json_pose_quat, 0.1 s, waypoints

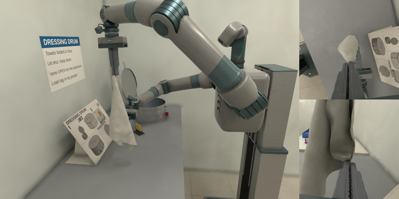R 675 77 221, 21 96 -17, 98 -21 0, 3. L 637 94 522, 0 0 -100, 98 -18 0, 2. Base. Camera 346 956 667, 14 -94 -31, -99 -14 -4
{"right": {"position": [0.675, 0.077, 0.221], "rotation": [0.405, -0.596, -0.481, -0.499], "gripper": 0.003}, "left": {"position": [0.637, 0.094, 0.522], "rotation": [0.001, -0.768, -0.641, -0.001], "gripper": 0.002}, "base": [0.000, 0.000, 0.000]}

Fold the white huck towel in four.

{"right": {"rotation": [0.403, -0.597, -0.482, -0.498], "gripper": 0.006}, "left": {"position": [0.637, 0.094, 0.521], "rotation": [-0.001, -0.771, -0.637, -0.003], "gripper": 0.000}}
